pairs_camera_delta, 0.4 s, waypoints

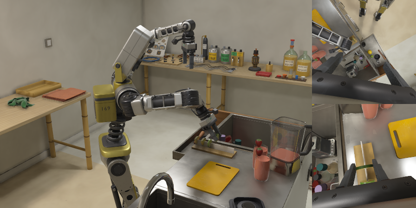R 336 179 1980, 52 86 2, -50 32 -81, 44. L 177 -221 1995, 2 94 35, -21 -33 92, 110. Base. Camera 956, -2 -94 -35

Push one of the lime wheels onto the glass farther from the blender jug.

R: position x=+39 y=-22 z=-82 rotation rx=-0.6 ry=-10.9 rz=-3.9 grip=-2 | L: position x=+0 y=+0 z=+0
